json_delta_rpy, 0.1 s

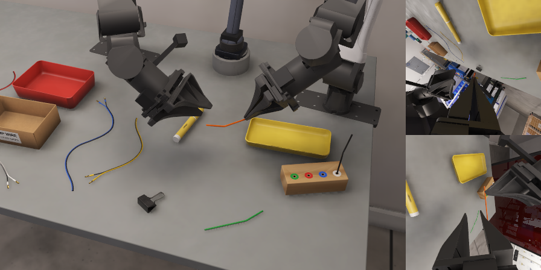R 339 70 128, -7 76 -65, -6 65 76, 28. L 310 160 115, 49 -65 -58, 50 75 -43, 2. Camera 952 354 673, -67 -31 -68, -41 91 -1

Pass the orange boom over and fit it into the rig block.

{"right": {"position": {"x": 3.2, "y": 5.7, "z": 1.0}, "rotation": {"roll": 0.7, "pitch": 0.0, "yaw": -0.3}}, "left": {"position": {"x": 3.2, "y": -4.4, "z": -0.9}, "rotation": {"roll": -0.8, "pitch": 0.2, "yaw": 0.7}, "grip": 0.00}}
